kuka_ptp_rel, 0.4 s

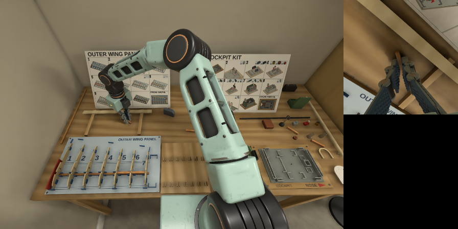R joints -12 63 44 79 -47 57 11, 495 363 872, 0 0 -100, 82 -58 0, 7. Torso joints 406. Base. Head -1 52. Camera -4 134 1536, 62 -1 -78, -1 -100 0

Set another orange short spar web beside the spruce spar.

PTP_REL {A1 0.22, A2 -0.91, A3 0.37, A4 0.20, A5 0.54, A6 0.64, A7 -0.22}
GRIP(0.0)
